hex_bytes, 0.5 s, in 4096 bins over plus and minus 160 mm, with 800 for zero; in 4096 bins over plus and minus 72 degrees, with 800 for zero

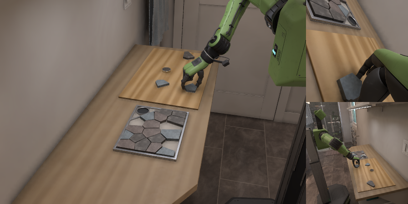R 170 708 1274, -8 98 19, -95 -2 -31, 31, tips 15 15 125, 15 77 125, 7 44 68, -10 40 60. Base. Camera 732, 0 53 85, 100 -1 0

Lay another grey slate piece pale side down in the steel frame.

7CB8056F8808758810D478008008008008008008008017DA8008137E0800800800
